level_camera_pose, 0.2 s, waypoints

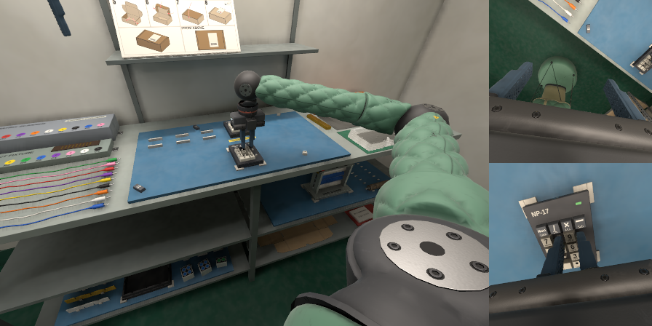R 11 400 653, 0 100 0, 95 0 31, 21. L -351 26 375, 0 100 0, 77 0 64, 110. Base. Camera 463, 0 60 80, 100 0 0
R503600413500600500595500531021 L412507344500600500577500564110 B500500500

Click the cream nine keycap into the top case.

R503599413500600500595500531000
